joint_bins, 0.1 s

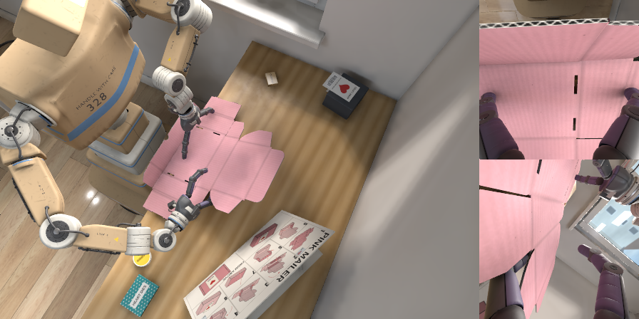R joints 76 40 -88 68 -12 52 30, 528 -110 96, 12 98 -14, -56 19 81, 65, tips 0 -42 147, 0 39 147. L joints 115 -3 -113 99 -64 6 101, 392 48 0, 20 -1 -98, 1 100 -1, 126, tips 0 102 126, 0 -103 128. Torso joints 417. Base. Camera 755 -367 1152, -15 32 -93, 89 45 1

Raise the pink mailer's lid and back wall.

132 129 123 130 129 134 118 100 128 128 128 128 128 128 128 128 128 128 128 128 128 255 128 128 128 128 128 128 128 128 128 128
